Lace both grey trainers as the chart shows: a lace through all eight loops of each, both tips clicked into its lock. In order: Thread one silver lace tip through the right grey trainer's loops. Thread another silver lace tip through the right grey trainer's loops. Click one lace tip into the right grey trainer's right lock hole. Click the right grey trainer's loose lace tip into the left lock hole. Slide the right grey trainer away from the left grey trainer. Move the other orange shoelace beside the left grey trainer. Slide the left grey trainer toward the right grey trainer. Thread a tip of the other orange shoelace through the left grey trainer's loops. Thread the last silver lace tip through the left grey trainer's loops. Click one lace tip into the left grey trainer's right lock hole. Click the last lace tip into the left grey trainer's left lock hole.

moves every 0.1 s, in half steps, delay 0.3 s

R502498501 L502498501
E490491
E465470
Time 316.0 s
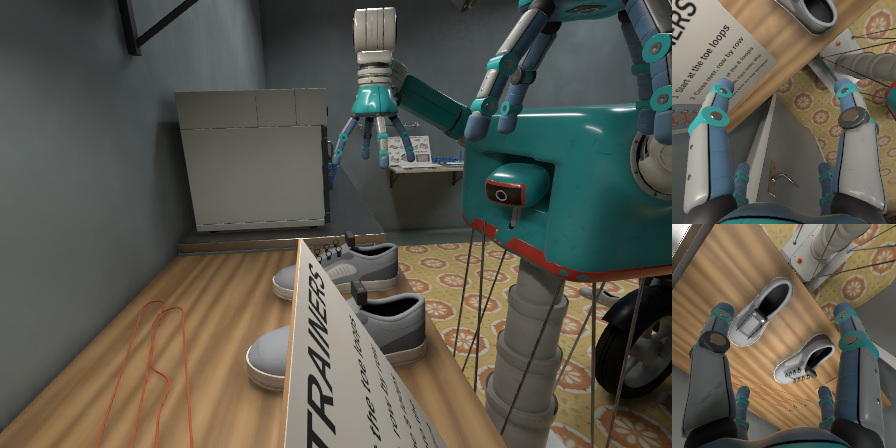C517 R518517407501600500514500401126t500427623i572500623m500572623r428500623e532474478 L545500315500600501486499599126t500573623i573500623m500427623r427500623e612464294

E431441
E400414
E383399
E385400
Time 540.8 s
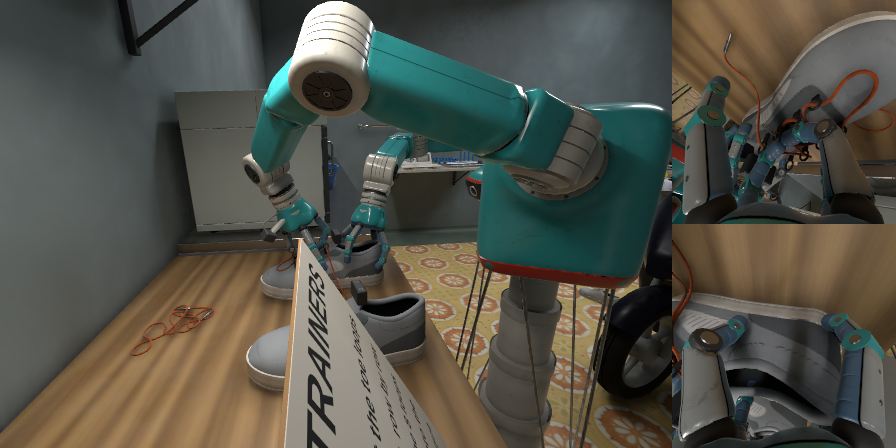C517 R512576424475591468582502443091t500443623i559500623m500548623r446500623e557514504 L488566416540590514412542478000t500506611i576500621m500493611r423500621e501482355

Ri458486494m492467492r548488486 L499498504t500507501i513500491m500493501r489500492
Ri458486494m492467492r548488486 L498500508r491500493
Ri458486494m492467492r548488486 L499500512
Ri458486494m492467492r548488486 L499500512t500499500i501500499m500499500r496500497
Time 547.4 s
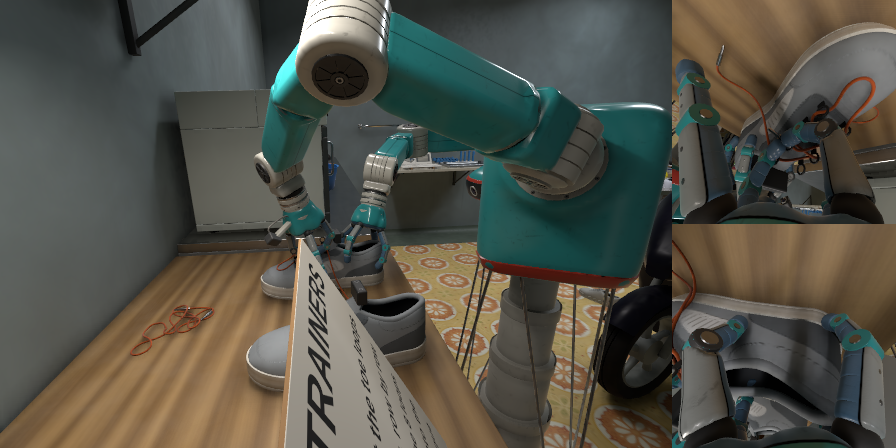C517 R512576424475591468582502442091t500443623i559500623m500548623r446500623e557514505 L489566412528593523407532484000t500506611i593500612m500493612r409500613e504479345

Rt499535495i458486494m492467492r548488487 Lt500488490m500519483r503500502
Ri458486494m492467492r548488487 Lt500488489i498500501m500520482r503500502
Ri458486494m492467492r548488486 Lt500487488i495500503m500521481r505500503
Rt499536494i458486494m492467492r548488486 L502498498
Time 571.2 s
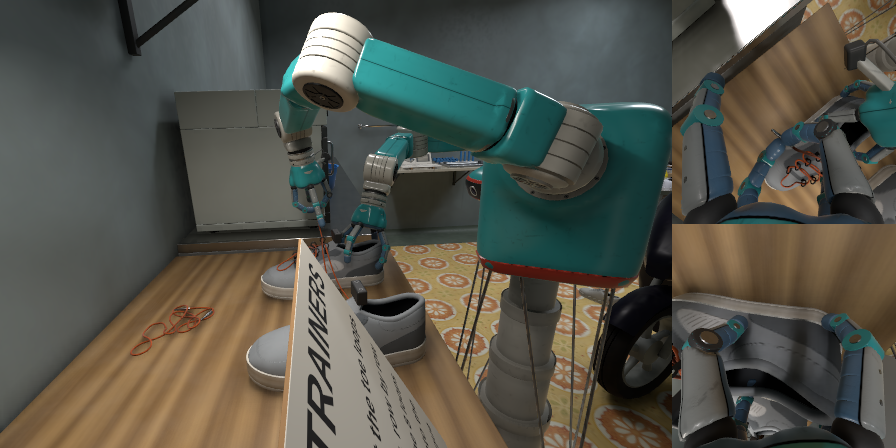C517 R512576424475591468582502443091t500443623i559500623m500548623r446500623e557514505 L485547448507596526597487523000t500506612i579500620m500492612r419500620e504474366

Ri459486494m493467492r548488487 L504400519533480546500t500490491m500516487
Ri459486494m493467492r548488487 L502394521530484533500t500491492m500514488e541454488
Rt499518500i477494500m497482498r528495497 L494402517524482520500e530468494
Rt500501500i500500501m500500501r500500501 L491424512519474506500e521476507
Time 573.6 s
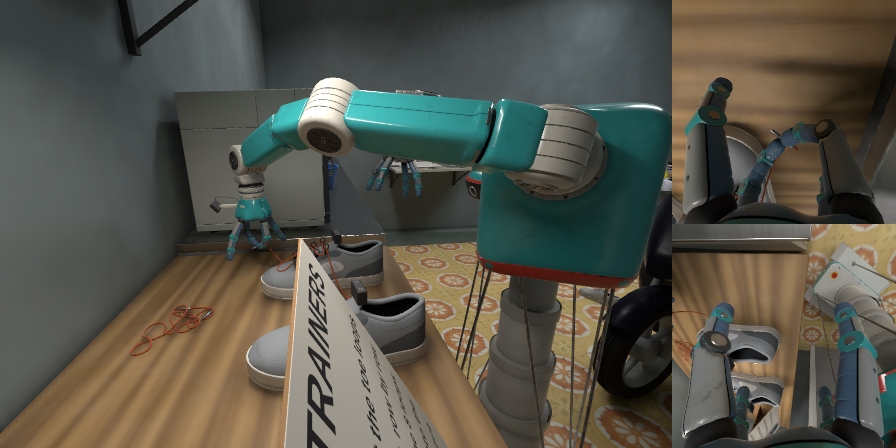C517 R537541458483596480577500437126t500427623i573500623m500572623r428500623e574489535 L449572436500600500426500567000t500505611i574500622m500492613r419500620e499498388

R564452583510506490500e576470545
R562452581512506490500
R560452580512506490500
R557454578511506488500
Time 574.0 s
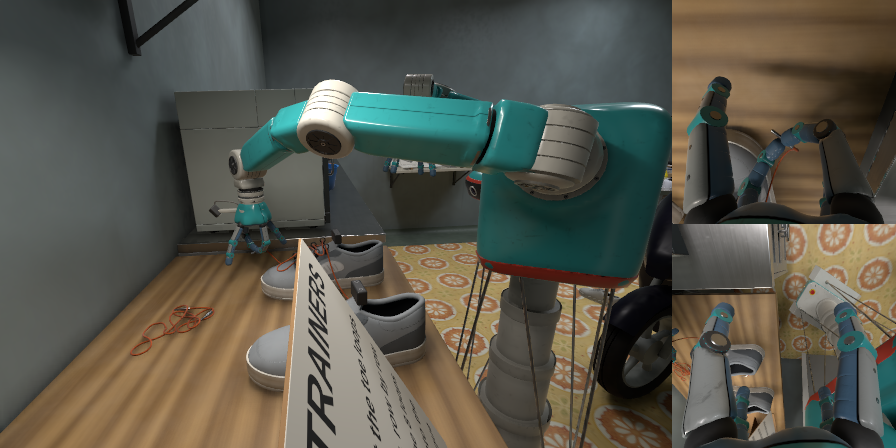C517 R552531479491599489574500432126t500427623i573500623m500572623r428500623e592481549 L449573435500600500425500566000t500505612i575500622m500492613r416500618e499498387

R548462563508506490500
R533474544506504493500
R519484525505502497500
R508492510
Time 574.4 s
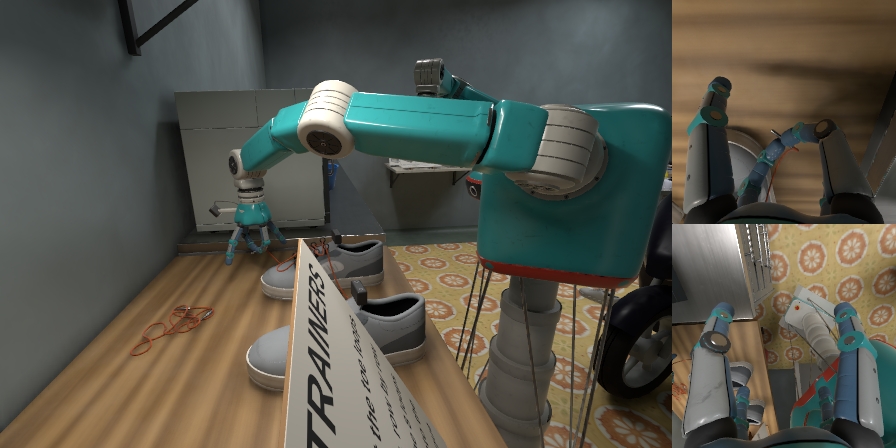C517 R563522494497600497571500429126t500427623i573500623m500572623r428500623e605478555 L449573435500600500425500566000t500505612i575500622m500492613r416500618e499498387

R504496501
hold
Lm500516486
hold
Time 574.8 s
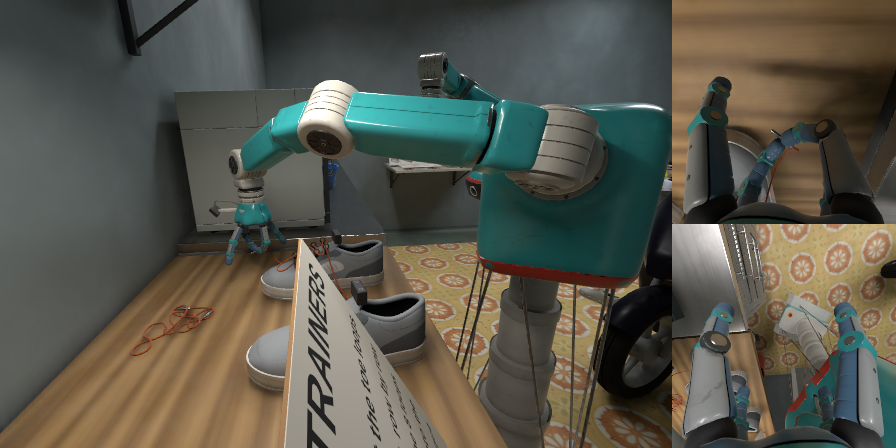C517 R567519501500600500569500428126t500427623i573500623m500572623r428500623e611478557 L449573435500600500425500566000t500505612i575500622m500492613r416500618e499498387

L502500498
L502512498
L502528498
L502546500
L502556500
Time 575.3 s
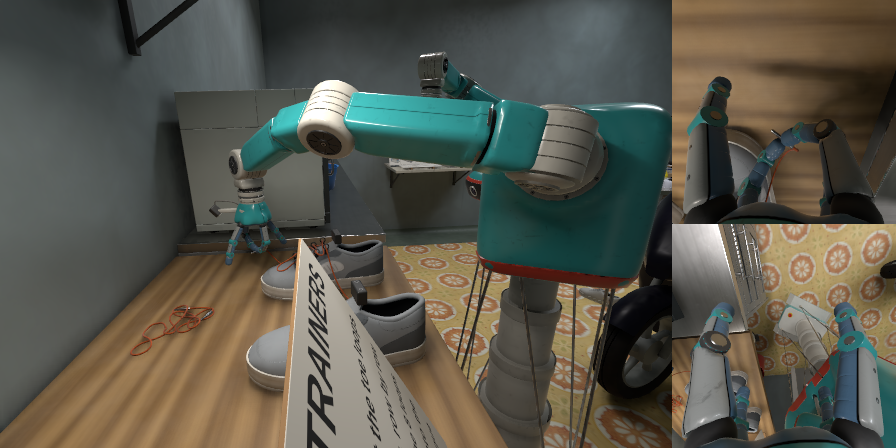C517 R568519501500600500569500428126t500427623i573500623m500572623r428500623e611478557 L449574435500600500425500566000t500505612i575500622m500492613r416500618e499499387

L502546500
L502526498t500494496m500513490
L500508498t500498499m500505497
Lt500501500m500499500
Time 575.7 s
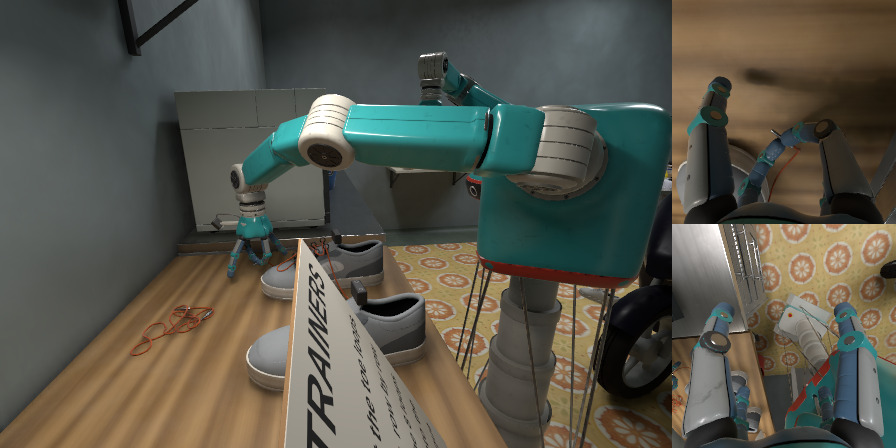C517 R568519501500600500569500428126t500427623i573500623m500572623r428500623e611478557 L450584435500600500425500566000t500505612i575500622m500492613r416500618e499506389

L502500500t500502500m500497500
Lt500504500m500496500
Lt500505500m500495500
Lt500507499i510500495m500495499r494500496
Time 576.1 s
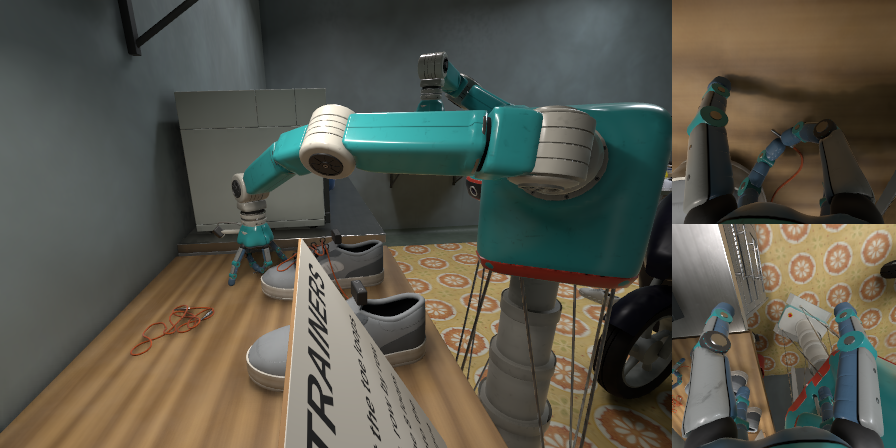C517 R568519501500600500569500428126t500427623i573500623m500572623r428500623e611478557 L449586435500600500425500566000t500506612i575500622m500492613r416500618e499507389

Lt500505499i511500494
Li519500487r494500496
Li513500490r495500496
Li508500494
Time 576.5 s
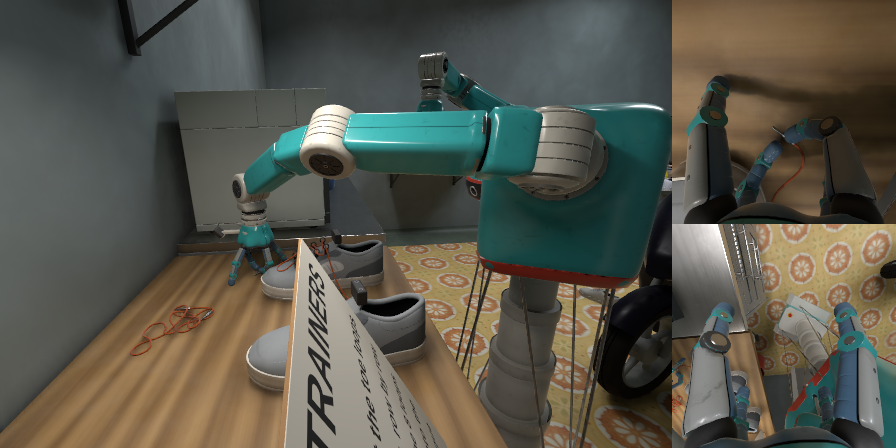C517 R568519501500600500569500428126t500427623i573500623m500572623r428500623e611478557 L449587435499600499425500566011t500511612i578500621m500488612r415500617e499507389

L509502506i503500497
L514508513m500501500r497500497
L512510511i501500499r497500497
L503506503r496500497
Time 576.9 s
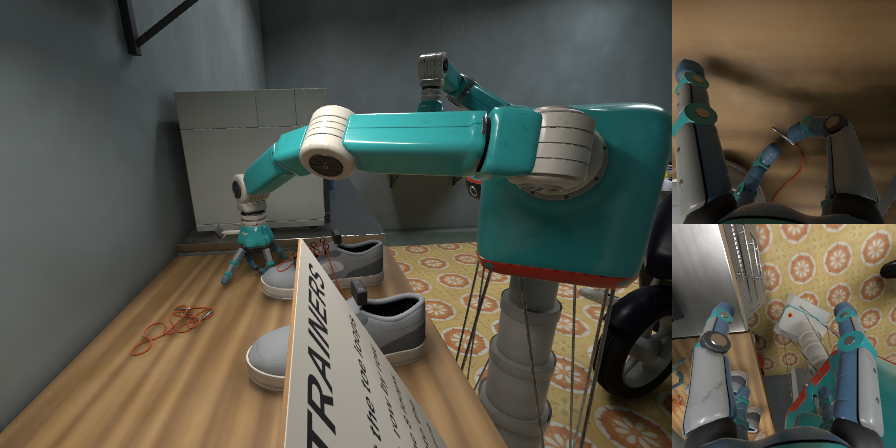C517 R568519501500600500569500428126t500427623i573500623m500572623r428500623e611478557 L449587436500600500425500566016t500514611i595500610m500485611r409500613e499507389

L502504498
Lr496500497
Lm500499500r497500497
Lr497500497
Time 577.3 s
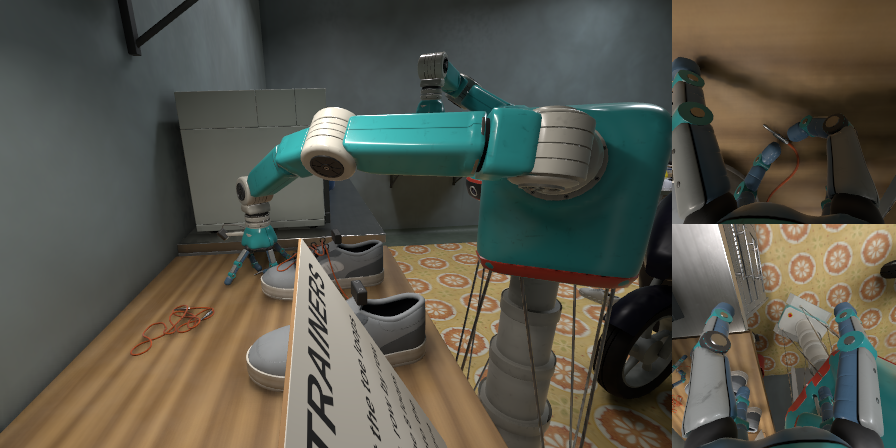C517 R568519501500600500569500428126t500427623i573500623m500572623r428500623e611478557 L451589437500600500425500566015t500514611i596500609m500486611r408500612e499508390

Lt500496501m500504501
Lm500504501r499500499
Lt500496501m500504501
Lt500496500m500505500
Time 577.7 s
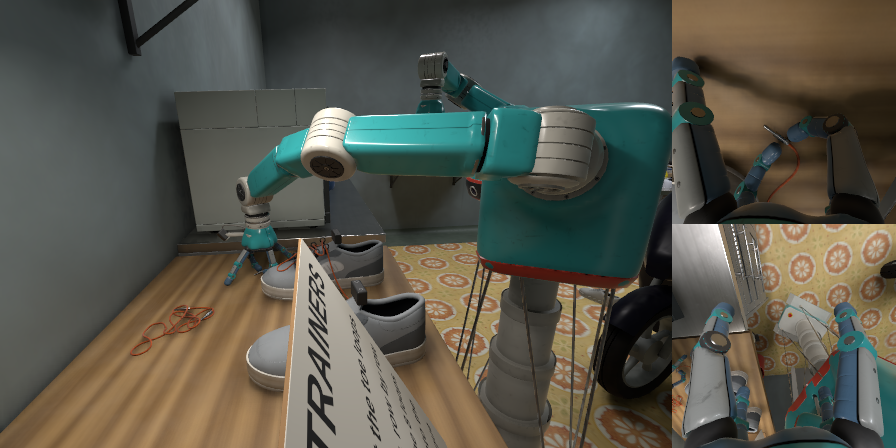C517 R568519501500600500569500428126t500427623i573500623m500572623r428500623e611478557 L451589437500600500425500566014t500514610i596500608m500487610r404500609e499508390

Lt500495500m500505500
Lm500505500
Lt500498498m500504497r501500501
Li497500502m500505496r503500503
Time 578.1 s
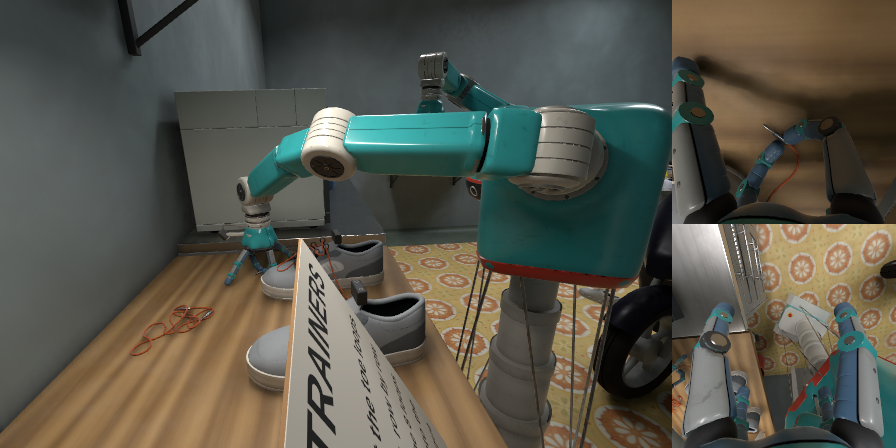C517 R568519501500600500569500428126t500427623i573500623m500572623r428500623e611478557 L451589437500600500425500566004t500509611i596500608m500491611r403500608e499508390

Lt500496498i496500503m500506496r504500504
L500496500i496500503
L500490498i498500502r502500502
L500486498
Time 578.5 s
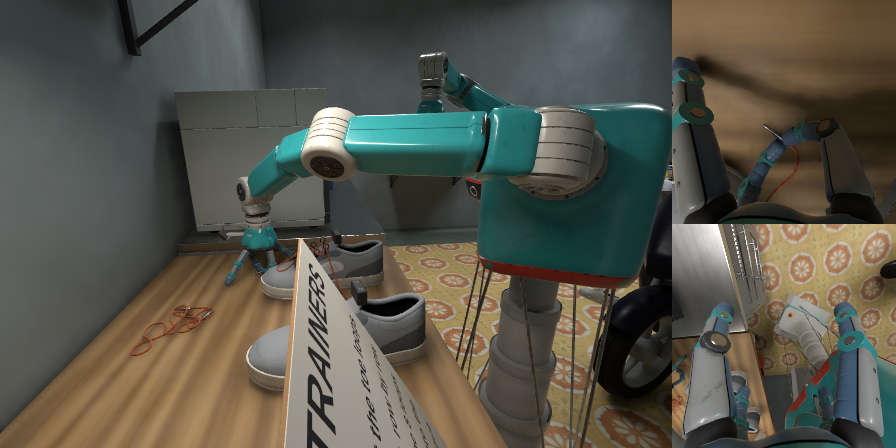C517 R568519501500600500569500428126t500427623i573500623m500572623r428500623e611478557 L451589437500600500425500566000t500507610i594500610m500493610r404500609e499508390

L500480498
L502474500t500496497i498500502m500508495
L502468500t500495496i497500502m500509494r501500501
L502466498m500510493
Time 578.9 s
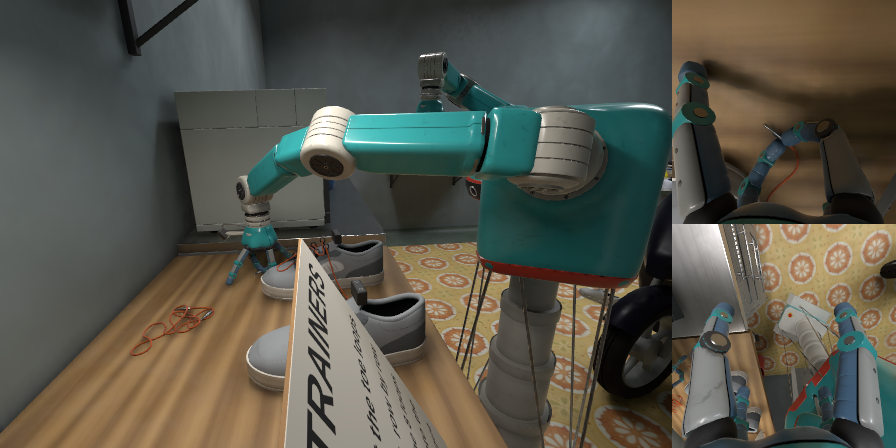C517 R567519501500600500569500428126t500427623i573500623m500572623r428500623e611478557 L451587437500600500425500566000t500506611i592500612m500493611r407500611e499507390

L502464498t500494495m500511492r502500501
L500476498t500493495i499500501
Lt500493494i498500501m500512491r501500501
Lt500492494m500513490r504500503
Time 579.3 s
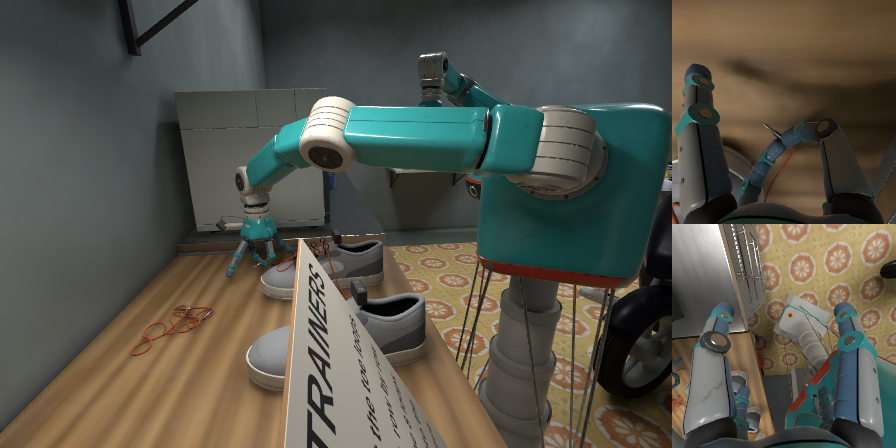C517 R568519501500600500569500428126t500427623i573500623m500572623r428500623e611478557 L451582437500600500425500566000t500506611i589500614m500493611r407500612e499503389

L502498500
Lt500491492i499500501m500514488r502500502
Li499500501m500515487r502500501
L504492499500504498500
